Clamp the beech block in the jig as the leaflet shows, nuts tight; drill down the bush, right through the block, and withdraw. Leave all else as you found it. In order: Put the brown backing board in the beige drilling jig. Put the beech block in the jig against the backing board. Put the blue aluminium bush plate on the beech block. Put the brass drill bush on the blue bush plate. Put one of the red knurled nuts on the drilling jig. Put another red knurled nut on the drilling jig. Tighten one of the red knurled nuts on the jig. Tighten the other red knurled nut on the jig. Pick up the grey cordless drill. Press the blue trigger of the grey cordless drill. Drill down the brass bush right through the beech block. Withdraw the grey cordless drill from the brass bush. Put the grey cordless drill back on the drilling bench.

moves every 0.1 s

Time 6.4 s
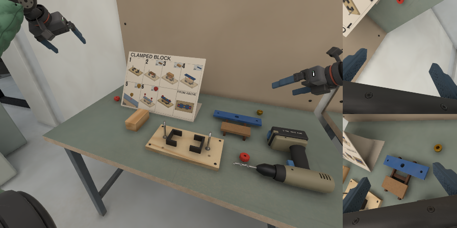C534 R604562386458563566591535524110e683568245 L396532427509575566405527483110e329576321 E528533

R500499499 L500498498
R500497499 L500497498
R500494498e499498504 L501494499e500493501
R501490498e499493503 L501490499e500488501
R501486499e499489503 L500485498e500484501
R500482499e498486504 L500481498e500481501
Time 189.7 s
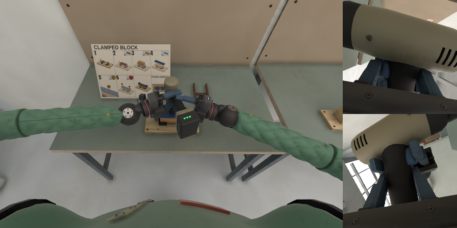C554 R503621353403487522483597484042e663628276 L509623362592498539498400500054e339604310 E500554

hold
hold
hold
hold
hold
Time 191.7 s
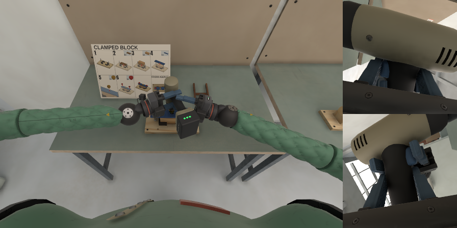C554 R503621353403487522483597484042e663628276 L509623362592498539498400500054e339604310 E500554

hold
hold
hold
hold
hold
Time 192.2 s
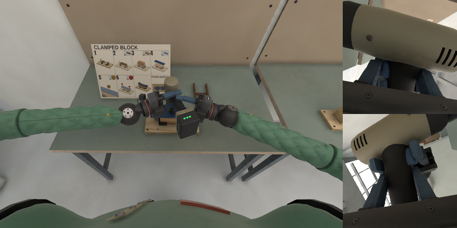C554 R503621353403487522483597484042e663628276 L509623362592498539498400500054e339604310 E500554

hold
hold
hold
hold
hold
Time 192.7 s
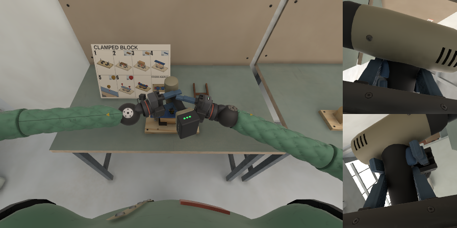C554 R503621353403487522483597484042e663628276 L509623362592498539498400500054e339604310 E500554

hold
hold
hold
hold
hold
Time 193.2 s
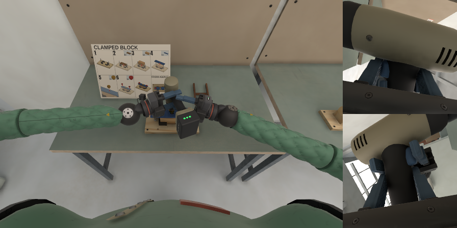C554 R503621353403487522483597484042e663628276 L509623362592498539498400500054e339604310 E500554

hold
hold
hold
hold
hold
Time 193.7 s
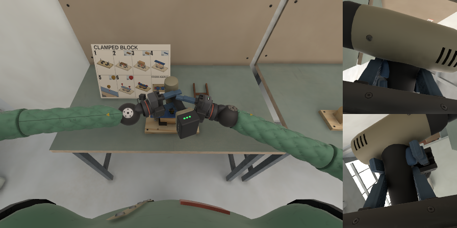C554 R503621353403487522483597484042e663628276 L509623362592498539498400500054e339604310 E500554

hold
hold
hold
hold
hold
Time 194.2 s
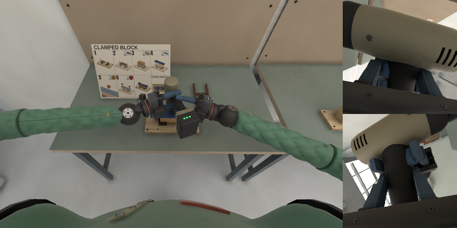C554 R503621353403487522483597484042e663628276 L509623362592498539498400500054e339604310 E500554

hold
hold
hold
hold
hold
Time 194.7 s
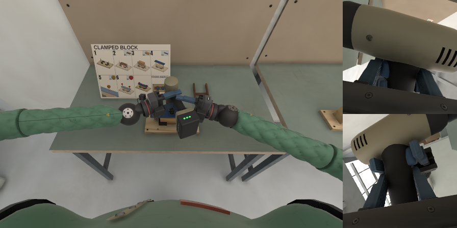C554 R503621353403487522483597484042e663628276 L509623362592498539498400500054e339604310 E500554

hold
hold
hold
hold
hold
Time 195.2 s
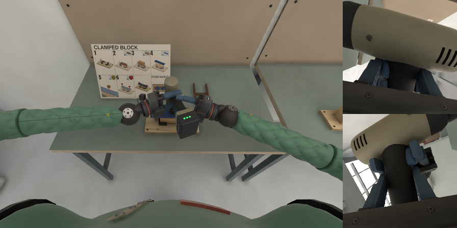C554 R503621353403487522483597484042e663628276 L509623362592498539498400500054e339604310 E500554

hold
hold
hold
hold
hold
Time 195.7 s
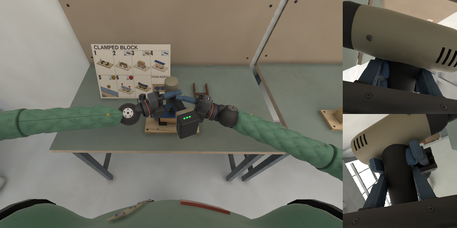C554 R503621353403487522483597484042e663628276 L509623362592498539498400500054e339604310 E500554

hold
hold
hold
hold
hold
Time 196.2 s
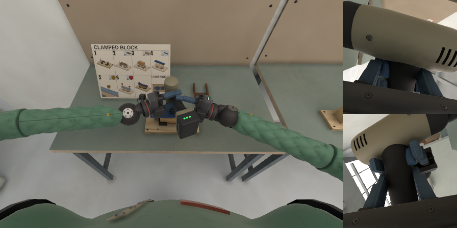C554 R503621353403487522483597484042e663628276 L509623362592498539498400500054e339604310 E500554

hold
hold
hold
hold
hold
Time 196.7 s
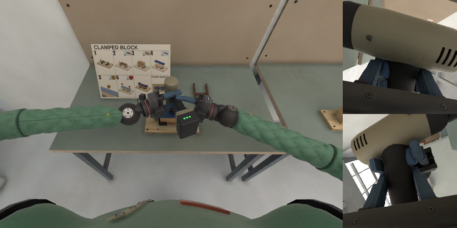C554 R503621353403487522483597484042e663628276 L509623362592498539498400500054e339604310 E500554

hold
hold
hold
hold
hold
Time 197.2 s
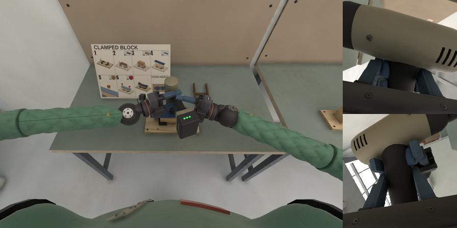C554 R503621353403487522483597484042e663628276 L509623362592498539498400500054e339604310 E500554

hold
hold
hold
hold
hold
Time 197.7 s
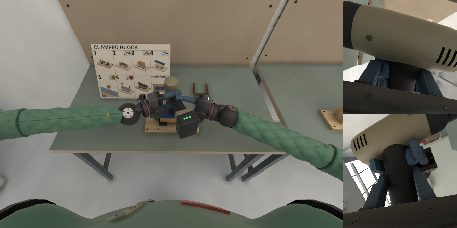C554 R503621353403487522483597484042e663628276 L509623362592498539498400500054e339604310 E500554

hold
hold
hold
R498503501 L498506501
R498501501 L498504501
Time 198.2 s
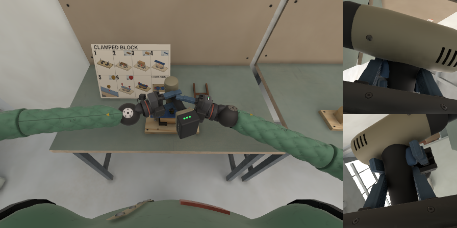C554 R503621353403487522483597484042e663628275 L509623361592498539498400500054e339604310 E500554

R498499501 L498501500
R498497500 L499499499
R499496498 L500497497
R499494497 L500495496
L500495496
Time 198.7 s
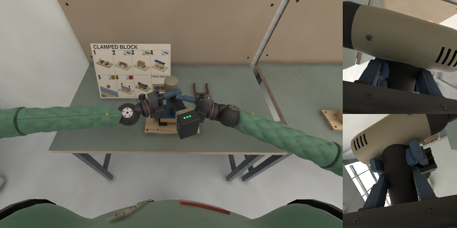C555 R503619351403488523484597482043e665625275 L510622360592499540498400502054e338602309 E500554

hold
L500498497502500502500
L500498498
hold
hold
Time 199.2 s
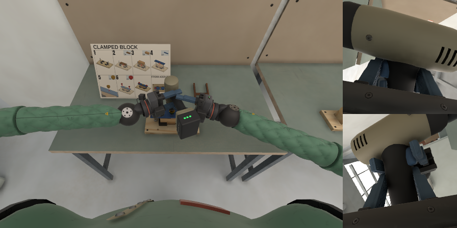C554 R503619351403488523484597482043e665625275 L510621360592499540498400501054e338601309 E500554

hold
hold
hold
hold
hold
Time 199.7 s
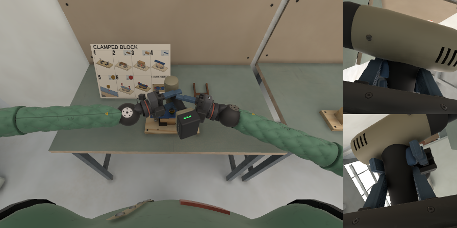C554 R503619351403488523484597482043e665625275 L510621360592499540498400501054e338601309 E500554

hold
hold
hold
hold
hold
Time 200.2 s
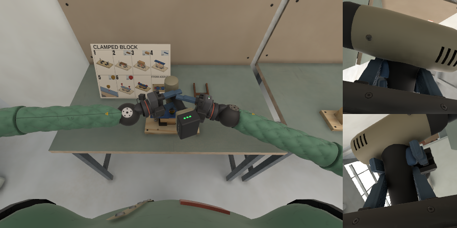C554 R503619351403488523484597482043e665625275 L510622360592499540498400501054e338601309 E500554

hold
hold
hold
hold
hold
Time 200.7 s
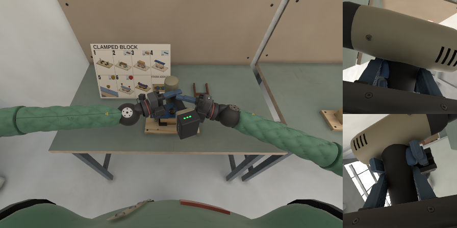C554 R503619351403488523484597482043e665625275 L510622360592499540498400501054e338601309 E500554

hold
hold
hold
hold
hold
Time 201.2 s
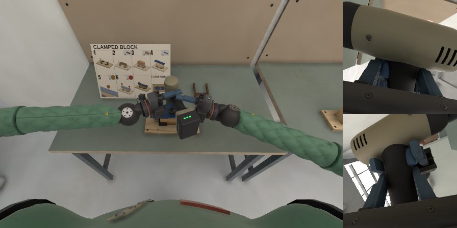C554 R503619351403488523484597482043e665625275 L510622360592499540499400501054e338601309 E500554

hold
hold
hold
hold
hold
